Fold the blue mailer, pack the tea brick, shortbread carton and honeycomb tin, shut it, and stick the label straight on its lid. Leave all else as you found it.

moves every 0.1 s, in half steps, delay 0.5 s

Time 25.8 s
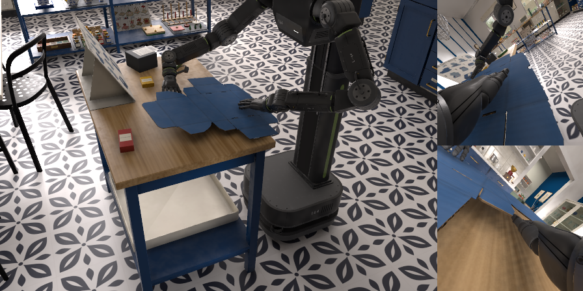C536 R450722640503594466509466406024t547587563i522618584m504629585r485622582l467601574e507668707 L537721608489596526568526431025t546413563i522379581m504371586r485379582l467400576e619663548

R560420515499504508500m500501499 L502516502l498503502
R573418519496496517500m500501499 Lr498504505l497502500
R577428521495488529500 Lm498503504r498505507l497503502
R579440521496484537500i504504495 Lr498506507l497502500
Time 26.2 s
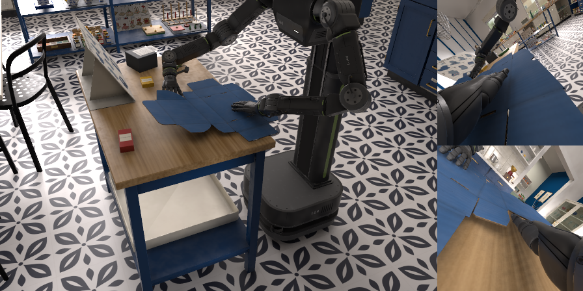C536 R450722640503594466509466406024t547587563i522618584m504628586r485622582l467601574e507668707 L532725609489595529567529432026t546413563i522379581m505369583r486376579l468396571e615667551

R579454521497480543500i504505494 Li500502502m498504505r498505507l497504502
R577466523497478545500i505505493 Lm498505506r498507507l497502499
R569480524495474543500i506506492 Lm498506507r498507508l497502500
R563488523497472539500i506505492 Li500502502r499508508l497501500
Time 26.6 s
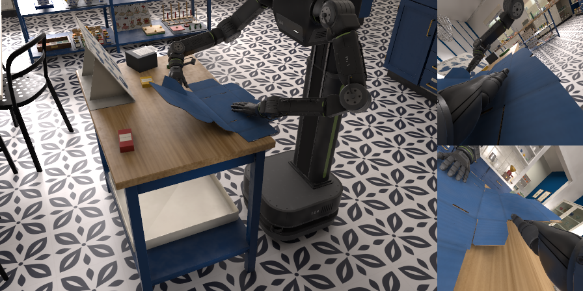C536 R458711642498594467508467406023t547587563i518617586m504629585r485622582l467602574e512670722 L532726609487595529567530432027t546413563i523378580m505368582r486375578l468395570e616668551

R568498526499474528500i507505492 Lm498507508
R578506531504478520500i507505492l499502498 Li500502503r498508509
R589518538511488507500t498501499i508505492l499502497 Li500502503m498508509r498509510l499502502
R595528539518500496500t497502499i507504492 Lm497508509r497510511l499502503
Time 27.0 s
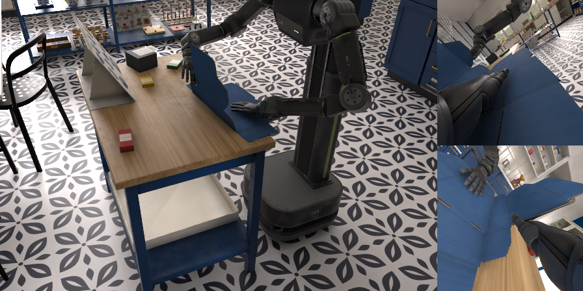C536 R470702646480591464524469408023t547587563i518617586m504629585r485622582l467602574e520669736 L532726609486595530567531432027t546413563i522379580m504368582r485375578l467396569e616668552

R593538535520512483500t496502499i507504491 Li499502502m496509510l500502503
R584542530519520476500i506504492l500499500 Li499501501r495509509l501501503
R559532521514518480500t496502500i504504491l500499501 Lm495509509r495509510
Ri503501496 Li499501501m494509509r494509510l501502502
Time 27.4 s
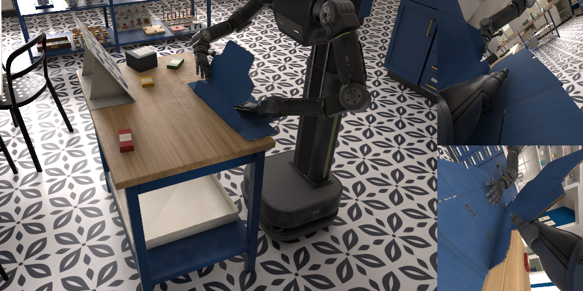C536 R480701651469586459542474413026t549586563i521619583m504629585r485622582l467602573e527667746 L532725609486594530567531432026t546413563i523379581m505369582r486375578l465395568e616668551

R513510505i504496502 Lm494509510r494510510
R500504500t497501500i504495505 Lr493509509l502502502
R479488490499490508500i505497505 Li499501501m493509510
R455470481496484515500t497501500i505497506 Lm493510509r492510510l502502503
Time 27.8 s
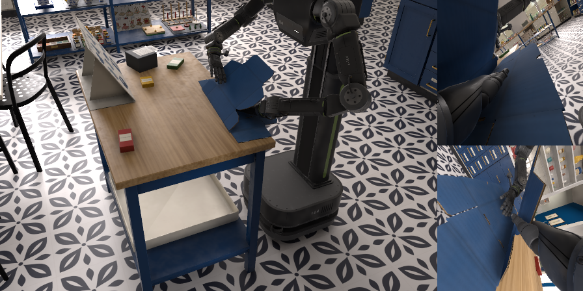C536 R495707657473591468537479409027t547587562i524624576m504629585r485622582l466603571e534663754 L532725610486594530566531432025t546413563i523380582m506370584r488377580l465396570e616668551

R434460472493484513500i504497506 Lm493512511l502503503
R422460467493490505500i503497506 Lr492510509l501502502
R417468466495502489500i501497505 Lm494510509r493511510l501502503
R420480467497510474500i501497504 Ll501501502
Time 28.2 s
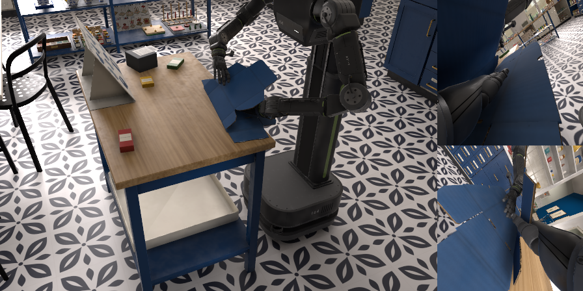C536 R499709659477593471531479407027t547587562i523626570m504629585r485622582l466603572e536662755 L532725610486594530566531432025t546413563i523380582m506370585r488377581l465397571e615668551

R424496471500516464500i500497504 Li500500499
R430510474501518458500i497498503 Ll501501501
R437522479503520455500i496499502 Li501500500
R444532489503520459500 Lm497510510l501500501
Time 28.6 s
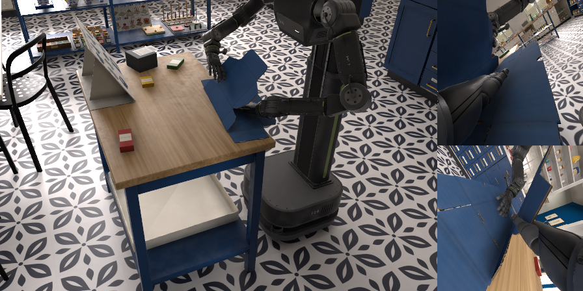C536 R491703655475590465539477411027t547587562i526624575m504629585r485622582l466603572e530663751 L532725610486594530566531432025t546413563i522380582m504371585r486378581l467398572e615668551

R452538516505516471500t495502501 Lm498510510r496511510
R457542545506512485500t494502501 Li500499500
R458540570508508497500t493502501 Li500500501m498511511r496512511l500503503
R459538579508508501500t498500501 Li499500500m498511511r496512511l500504504
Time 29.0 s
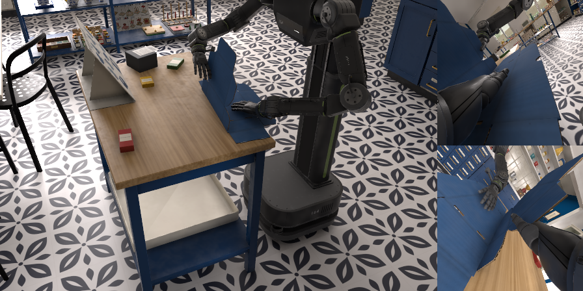C536 R479700651490593465528469409025t548587562i526621580m504629585r485622582l466603572e522666742 L532725610486594530566531432025t546413563i522381582m502371585r484378581l467397572e615668552

R459538581508508501500t503499500 Li500500499m499511511l500503503
R463536575508506501500t502499500 Li500498498r497512511l499500500
R474526553t502499500 Li500499499l499500500
R485512528504502502500 Li500499498m499511511l499500500
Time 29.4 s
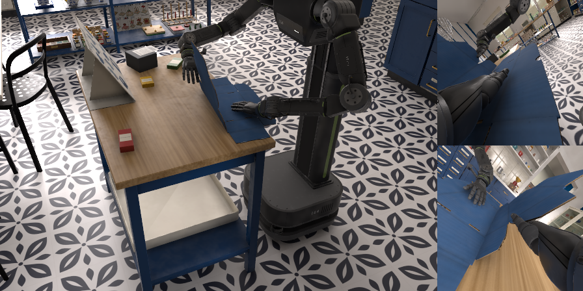C536 R471706652505594467514467407025t546588562i523620581m504629585r485622582l466603572e518668736 L532725609486594530566531432025t546413563i523380581m502370584r484377580l467396571e615668552

R495504509 Li500498498r497512511
Lm499511511
Lm500511511
hold
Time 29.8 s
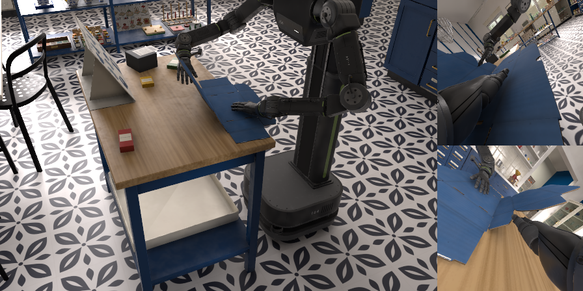C536 R464712665504596471510471405025t546587563i523620581m504629585r485622582l466603572e519666739 L531725610486594530566531432025t546413563i522380582m502371585r484378581l467397572e615668551

Li500499498r497513512
Ll499501500
R498502498
hold
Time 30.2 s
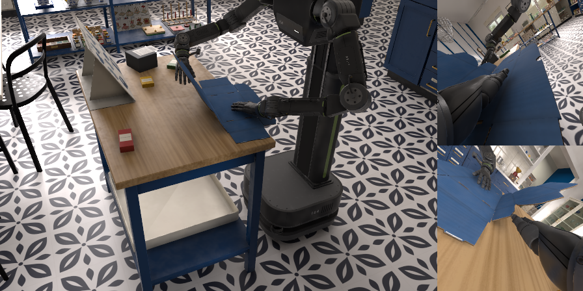C536 R462714669503596473509472404025t546587563i523620581m504629585r485622582l466603572e519666739 L531725610486594530566532432026t546413563i522379581m503371585r485378581l467397572e615668551

Li500498498
Ll499500500
hold
Lm500511510r497513513
Lr497514513l501500500
R512512501500504500500 Lm500512511
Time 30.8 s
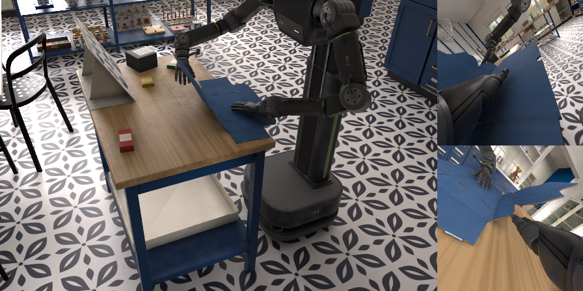C536 R462714669503596473509472404025t546587563i523620581m504629585r485622582l466603572e518666739 L531725609486594530566531432025t546413563i522380582m503371585r485378581l466397571e615668552

R535532504502508500500
R555552507502514500500 Ll500500501
R566564510502516500500 Lm499512511r496513512
R569546520502516500500
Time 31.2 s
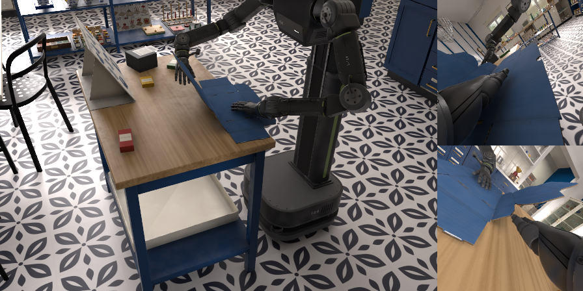C536 R462714669503596473509472404025t546587563i523620581m504629585r485622582l466603572e518666739 L531725609486594530566531432026t546413563i522378580m504371585r485378581l466397571e615668552

R572506532
R579474535 Ll500500499
R588460526502504500500i500500501
R595462505504506500500 Lm499512512
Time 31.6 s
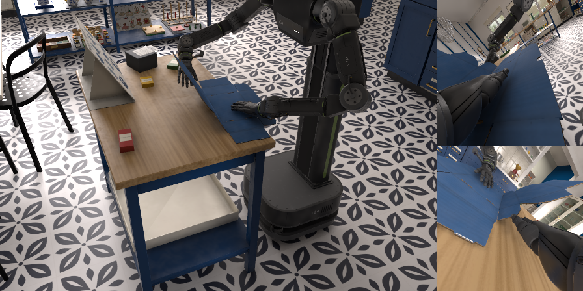C536 R467719669502596473505473404025t546587563i523620581m504629585r485622582l466603572e522667741 L531725609486594530567532432026t546413563i522378580m504371585r486378581l466396571e615668552

R599468482506510499500i501500500 Ll500500501
R591472457506512499500 Lr496514512
R581476434508514497500i501502498
R558480416508516497500i500501499 Lr496514512
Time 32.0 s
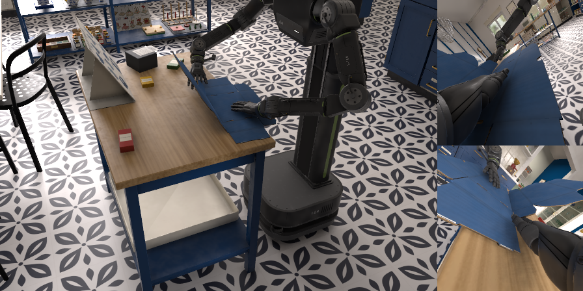C536 R479722674499597474498474403025t546587563i522620581m504629585r485622582l466603572e532665751 L531725609486594530567532432026t546413563i522378580m504371585r486378581l466396571e615668552

R532484401508520497500 Lm499512511
R504494399506522499500
R476510402502522500500 Lr496514512
R467518423500516502500m501501499 Lm499512511
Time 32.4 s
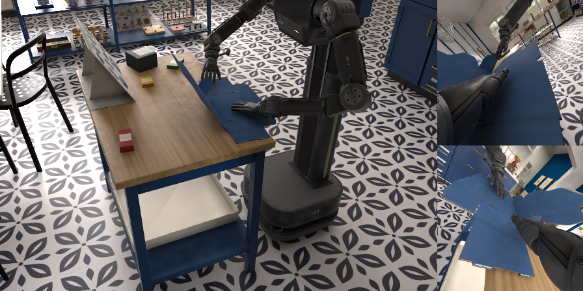C536 R495716673498597478493478403025t546587563i522620583m503629586r485622582l466603572e539658760 L531725609486594530567532432026t546413563i522378580m504371585r485378581l466396571e615668552

R476516453
Ll500502502
R495504495500502500500
R508494519500496500500m499499501
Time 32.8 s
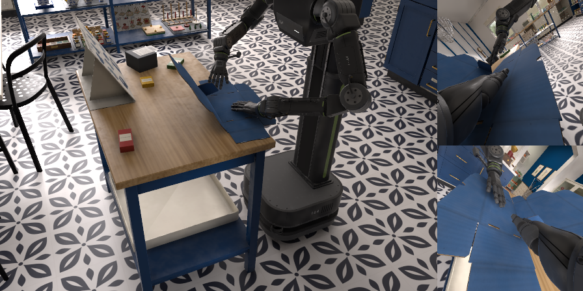C536 R502714658497598483482482403025t546587563i522621582m503628586r485622582l466603572e541668752 L531725610486594530567532432026t546413563i522378580m503371586r485378582l466396571e615668552

R525480557500488500500 Ll500500499
R530478595498480500500 L503514496495502489500
R515490621494476499500e487384612 L502506496495506489500r496514513
R492492632490480499500 L500498496495508491500m500512511
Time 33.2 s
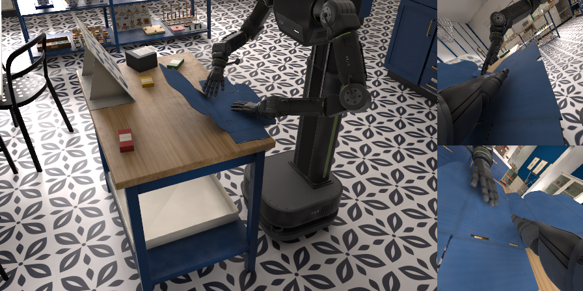C536 R498716648496598483476483405026t546587563i522621582m504629585r485622582l466603572e541676742 L531725610486594530566532432026t546413563i522378580m503371585r485378581l466397572e615668552

R472478632490490501500 L497492494495510491500
R469448609496494500500 L497490494495512491500
R478414569506490499500 L497486494495512493500m501508507r498512509l500500501
R496394521516480498500 L500474482494510497500r498510507
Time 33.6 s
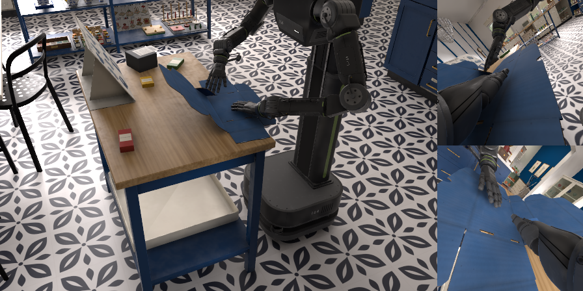C536 R501714656496598482481482404025t546587563i522621582m503629586r485622582l466603572e541669751 L531725609486594530566532432026t546413563i522378580m503371586r485378582l466397571e615668551

R510388479524470499500 L507454455492508503500m501505504r499507505
R514408466524472499500 L511444424491506507500m501498499r499504503
R511444475518482500500 L518450401489504509500m500490491r502493495
L521464387489502509500r503490492
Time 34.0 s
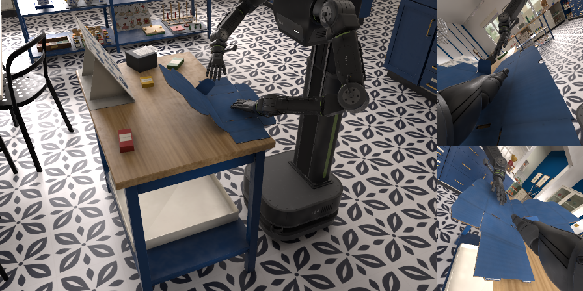C536 R498710677497597477489477403025t546587563i522621582m503629586r485622582l466603572e538646767 L531723609489595530563530428023t546413563i522378580m503377591r484384588l466397571e613667550

R504492498 L522476379491502507500r503490492l500500499
L519484373493502505500m500497496r502493493
L517492371m500498498r500495495
L515500371498500502500
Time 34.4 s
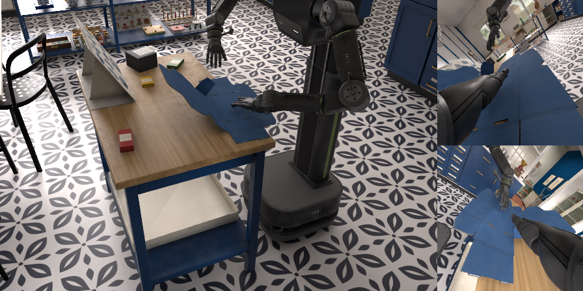C536 R498693678500599488503487401025t546587563i522621582m503629586r485622582l466603572e529632769 L531716603490596527559528424020t546413563i522378580m504382596r482392594l466397572e614662546

L511506372
R502500502 L509512372
L505516373l500500501
L502516397
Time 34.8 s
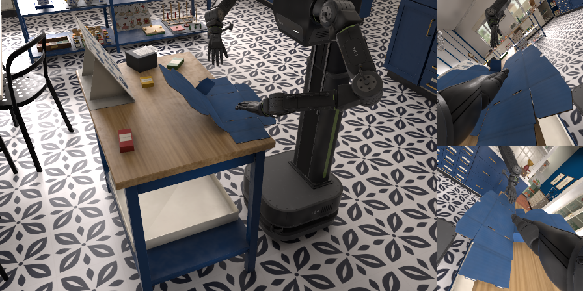C536 R499690677501600492506492401025t546587563i522621582m503629586r485622582l466603572e527633768 L534711583486597522556526421025t547413563i522378580m504373587r485381586l466397572e620652540

L503512437r500500499
hold
hold
hold
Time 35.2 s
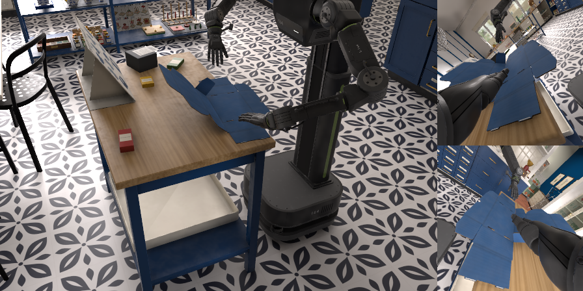C536 R499690676501600491506491401025t546587563i522621582m503629586r485622582l466603572e527633768 L536712561485596522556527421026t546413563i522378580m504371586r485378582l466397571e621649539

Ll500500499
hold
Lr500500501
R502498502
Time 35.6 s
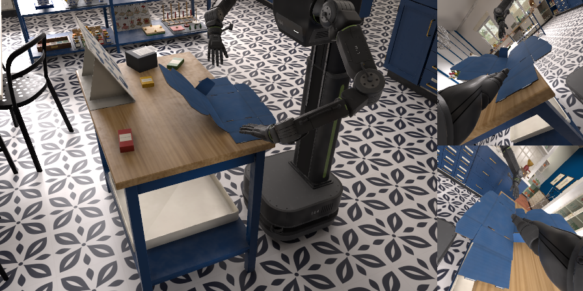C536 R499690676501600492506492401025t546587563i522621582m503629586r485622582l466603572e527633768 L536714547485596522556527421026t546413563i522378580m504371586r485379582l466397572e618650539

R504498503
hold
hold
Lr500500499
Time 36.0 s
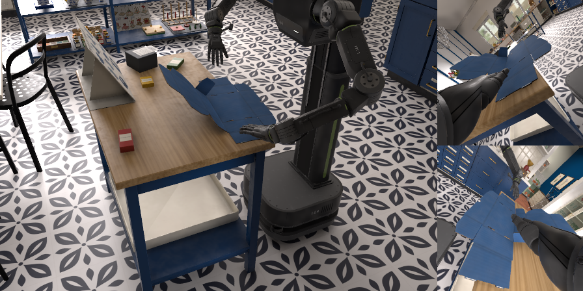C536 R499690677501600492506492401025t546587563i522621582m503629586r485622582l466603572e527633768 L536714547485597521556526421026t546413563i522378580m504371586r485378581l466397572e618650539

hold
hold
Rt503499500i500499501
Rt516484509i499492508m500495505r501498502
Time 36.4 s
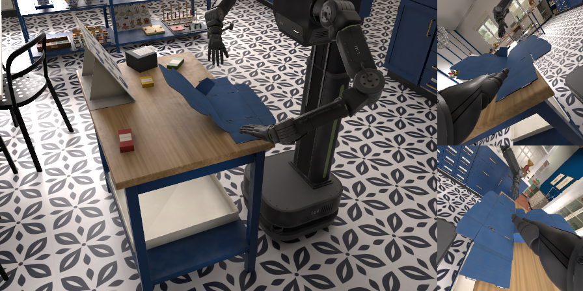C536 R499690677501600492506492401025t546587563i522621582m503629586r485622582l466603572e527632768 L536714547485597521556526421026t546413563i522378580m504371586r485378582l466397571e618650539

Rt518460525i497482516m500486512r502491508l502498503 Lr500500501
Rt501436537i496475519m500473517r503484513l505493508
Rt464423534i496476515m500470514r503476516l508488512
Rt450437520m500478508r503482511l508487511
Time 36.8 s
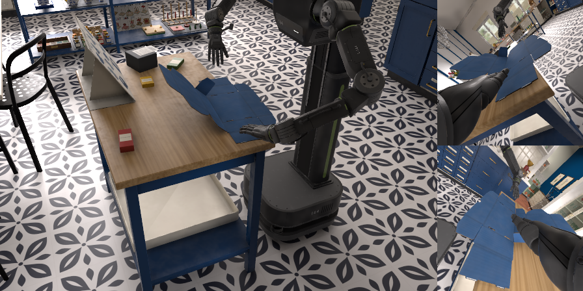C536 R499690677501600492506491401025t546587563i522621582m503629586r485622582l466603572e527632768 L536714547485597521556526421026t546413563i522378580m504371586r485378581l466397571e618650539

Rt463462505m500487502r502485507l505492507 Lr500500499
Rt483482497m500494500r501491503l503496503
Rt492493498m500496500 Lr500500499
L485498496496502502500
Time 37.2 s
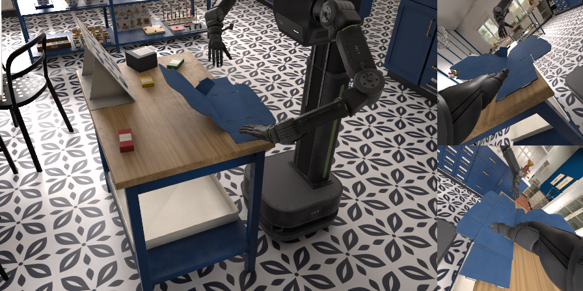C536 R499690677501600492506492401050t562542592i519601599m503609601r487610592l469599577e527632768 L536714547485597521556526421026t546413563i522378580m504371586r485378582l466397571e618650539

L456496487493506505500
L429496480491508507500
L415502480489510507500
R502500480500498500500 L412512486487510508500
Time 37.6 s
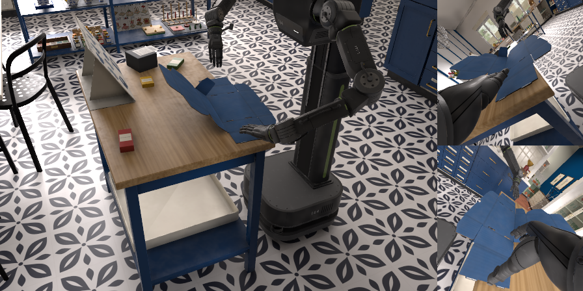C536 R499690677501600492506492401081t518492604i517589604m503591605r489591602l476588586e527632768 L536714547485597521556526421026t546413563i522378580m504371586r485378582l466397571e618650539

R507500439502494500500 L412522492485510508500
R510498402502488502500 L429530498487508508500
R512496378504486502500 L458532501
R511494370504484502500 L484532502
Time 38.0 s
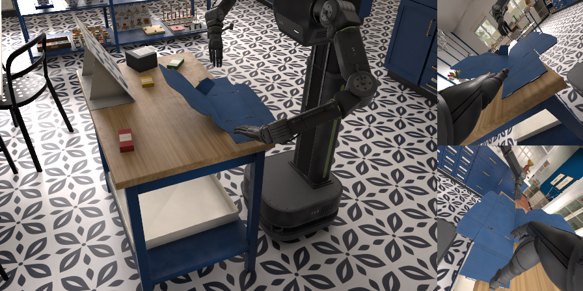C536 R499690677501600492506492401081t513490603i517589604m503589605r490590602l477588585e527632768 L528714545483597518553525419026t546413563i522378580m504371586r485378581l466397571e613653539

R513494370504484502500e436588369 L500530500
R515494371504486503500e427548376 L508524503
R515496373504486503500e417514381 L519514506
R512514382504486502500e428504390 L525506509
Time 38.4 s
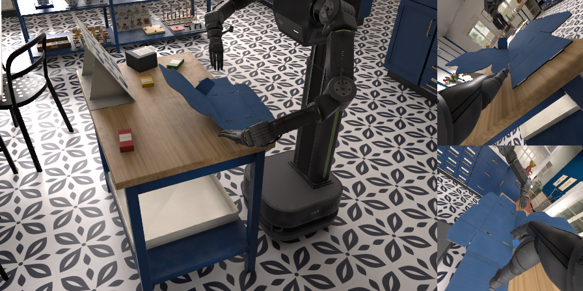C536 R500690667501600493510493401081t513490603i517589604m503589605r490590602l477588585e526645762 L514718543480597513547521414026t546413563i522378580m504371586r485378581l466397571e598659542

R510542400504486502500e456514403 L529500511
R507574427502486502500 L531500510m500500499
R505600459502486502500 L532498512
R504596485502488502500 L532498512m500501500e527490493
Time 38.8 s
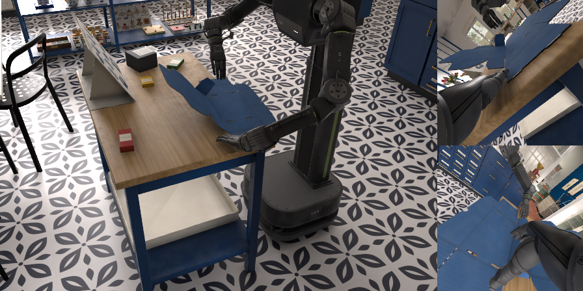C536 R502690644501600496519496402081t513490603i517589604m503589605r490590602l477588585e516662741 L514723543479597512546520414026t546413563i522378580m504371586r485378581l466397571e595661545

R502564500 L530498513m500500501
L521494508
L502488502i501501501
L489482495504496498500
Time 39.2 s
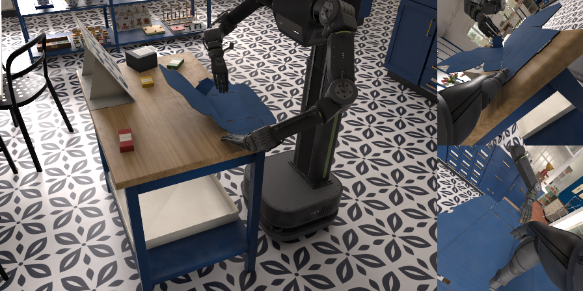C536 R503698628500600500527499404081t513490603i517589604m503589605r489590602l477588585e507664723 L518723545479597511547520414026t546413563i522378580m503371585r485378581l466397571e600661544

L491480491509486495500m500499498
L497480488515478490500i500501501m500499498
L503480488519472490500m500499499
L503484490517474490500m500501501
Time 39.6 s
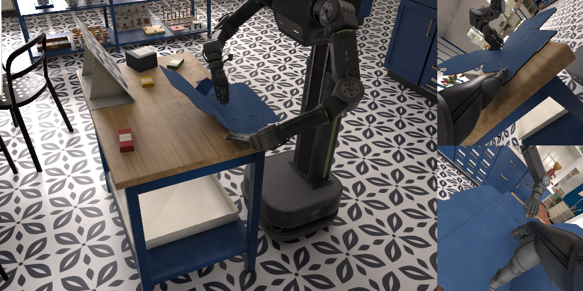C536 R504708627500600501531501405081t513490603i517589604m503589605r489590602l477588585e509667720 L523723546479597511547520414026t546413563i522378580m503370585r485378581l466397571e605659543

L503488494
hold
hold
hold
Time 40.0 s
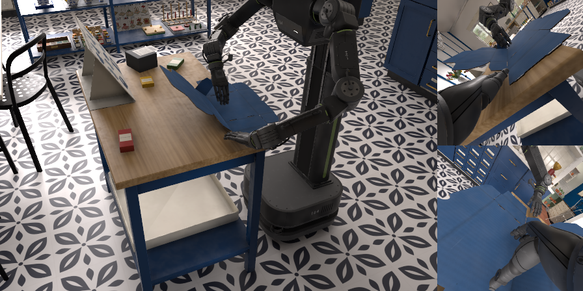C536 R503708627500600501531501405081t513490603i517589604m503589605r489590602l477588585e509667720 L521720544482597516554523419026t546413563i523379581m503370584r485378581l466397571e605658542

hold
hold
L500498504
hold
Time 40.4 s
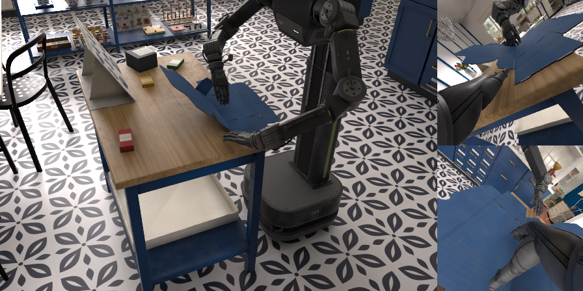C536 R503708627500600501531501405081t513490603i517589604m503589605r489590602l477588585e509667720 L522718543483597520563526426025t546413563i523380581m503371586r485378581l466397571e606658542

hold
L500498504
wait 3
R502514502 L490504521
R502528502 L480512539
R502540502500502500500 L474518553500502500500
R502540502 L470520556
R502528504 L471520558
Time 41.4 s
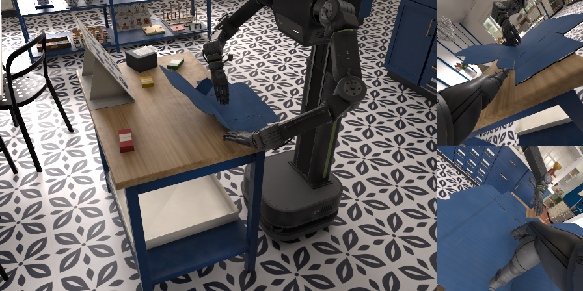C536 R504708627500600500531501405081t513490603i517589604m503589605r489590602l477588585e509667721 L522718544483597520562526426025t546413563i523380581m503371586r485378581l466397571e606658542

R502520504500502500500 L476518555
L511504541e520500498
Rm500500502 L552488528e558478483
L578470529498498500500
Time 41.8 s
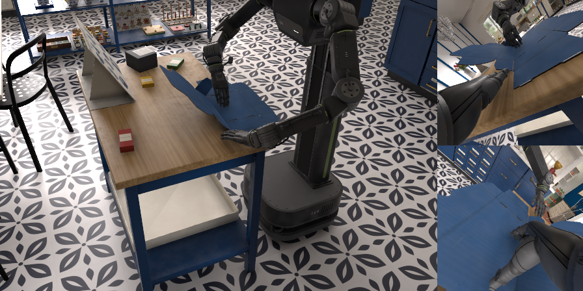C536 R504712627500600501531501405081t513490603i517589604m503589605r489590602l477588585e510668720 L519720548484597520562526426025t546413563i523380581m503371586r485378581l466397571e604660543

Rm499501503 L579456541498496498500
L566452563498494498500
L548454579498490496500i501499499
L527464591497486494500i502499499
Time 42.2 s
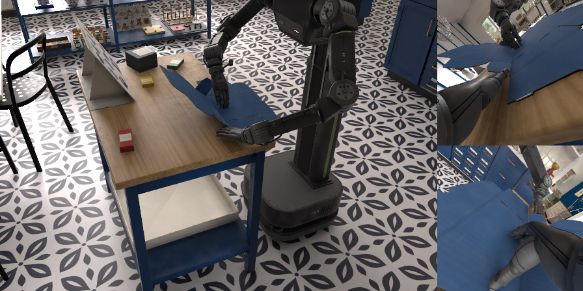C536 R504713627500600498530498405081t512489603i517589604m504589604r489590602l477588585e511669721 L516723557484597520562526426025t546413563i522380582m503371586r485378581l466397571e603663545

Rm499502502 L508472600495484495500
L484484601497482494500
L463496595497480494500i499500500
L443514579498480496500i499500500m502499499
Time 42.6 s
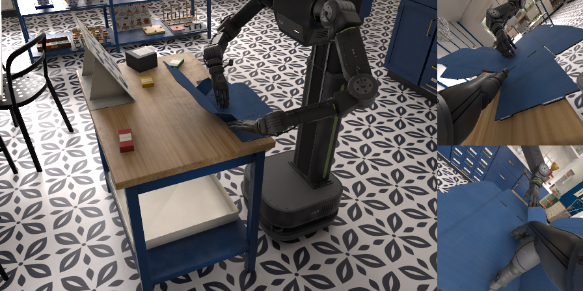C536 R504713627500600497530497405081t512489603i517589604m504589605r489590602l477588585e511669721 L528717564484597517564524427025t546413563i521380582m503371586r485378581l466397571e617655541

L433528560498480498500
Rt501501500 L448526536
L472516517m500499499
Rm499503501 Lr500501501
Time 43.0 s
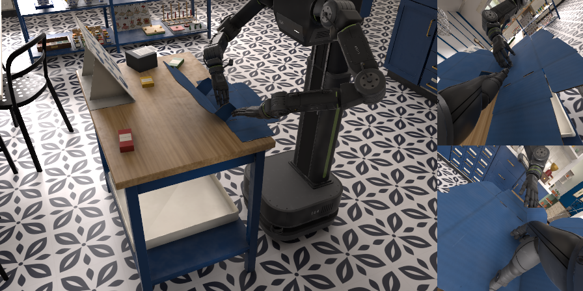C536 R504713627500600497530497405081t512489603i517589604m504589605r490590602l477588585e511669721 L531712579486598513571519432025t546413563i523379581m502372586r485378581l466397571e620651540

L502500496
L529482476500508500500
L559468455502516502500m499501501r500501502
L574472425504522503500
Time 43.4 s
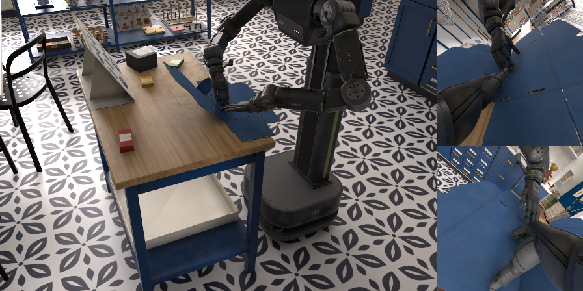C536 R504713627500600497530497405081t512489603i517589604m504589605r489590602l477588585e511669721 L521716591487599510579517440025t546413563i522379581m504371586r485378581l466397571e612662546

Rt501501500 L575490404507520505500r500499500
Rm498503501 L579512402509506507500r500499499
Rt502501500 L589528417509492509500
Rt502502500 L604532457510480513500
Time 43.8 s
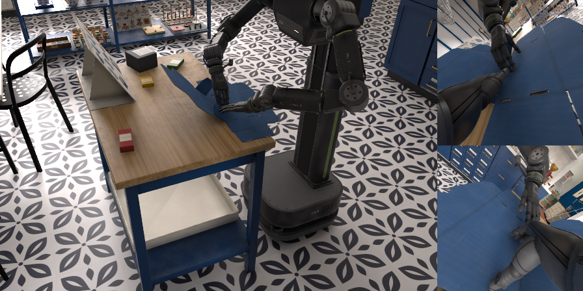C536 R504713627500600496530497405081t512489603i517589604m504590605r489590602l477588585e511669721 L521715590486599510578517440025t546413563i522379581m504371585r485379582l466397571e612662546

Rt502503501 L612530497512474515500r500501500
Rt502504501 L612524529512474515500r500501500
Rt502505502 L608518547510474515500r500498497
Rt502507502 L609514555510474515500r500496495
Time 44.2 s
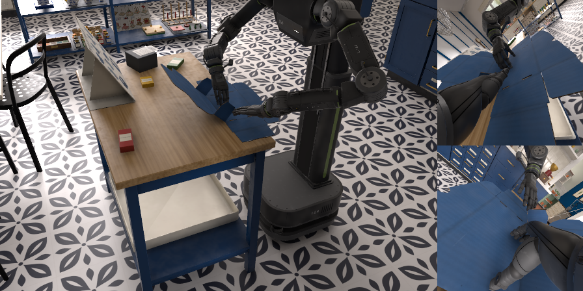C536 R504713627500600497530497405081t512489603i517589604m504590605r489590602l477588585e511669721 L534713577484598515571521433025t546413563i522379581m503371586r485378582l466397571e622647538

L614514561510472517500
Rt502506501 L611518569511470521500
Rt502505501 L600526581509468523500e619534715
Rt502504501 L580538593509470523500e580536714
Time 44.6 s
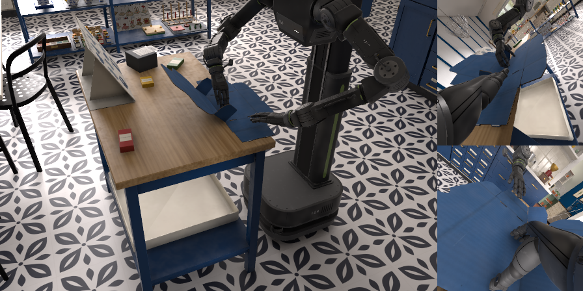C536 R504713627500600497530497405081t513489602i517589604m503590605r489590602l477588585e511669721 L551717575474595519576533444025t546413563i522379581m503372586r485382587l466397571e637640541

Rt502502500 L557548604509474523500r500501500e540540699
L529556611509478521500r500498497e507548691
L505560612506482519500e478552672
Rt503502501 L475564608506486515500e459560632
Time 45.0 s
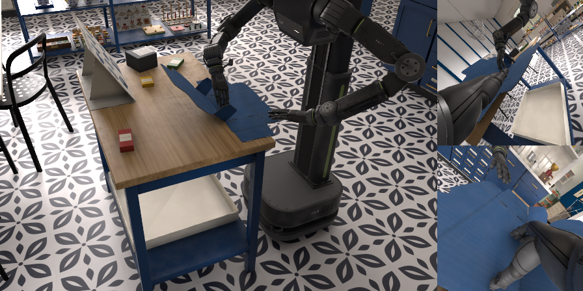C536 R504713627500600497530497405081t513490603i517589604m503590605r489590602l477588585e511669721 L569719586461590521579544459025t546413563i522379581m503372586r486381585l466397571e660644563

Rm500502501 L447566595505488509500e444564591
L418552574503492506500e442566551
Rm500501501 L398530553
Rt503502500 L415492532502500498500
